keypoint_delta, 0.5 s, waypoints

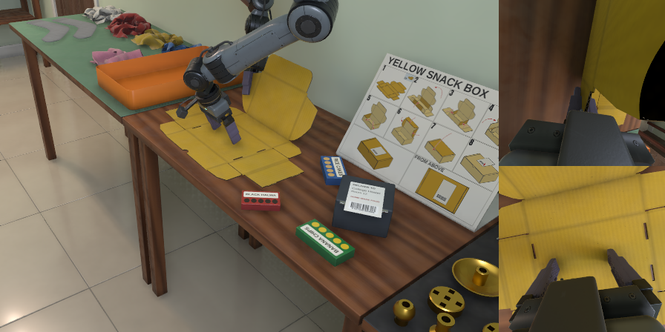R -46 646 1253, 33 91 24, 58 0 -81, 94. L 18 601 1446, -11 88 -46, -75 -38 -55, 6. Base. Camera 666, 2 52 85, 100 -4 0

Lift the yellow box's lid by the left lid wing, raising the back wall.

R503508499497500505502500497 L431445450558525543554508540 B500500500
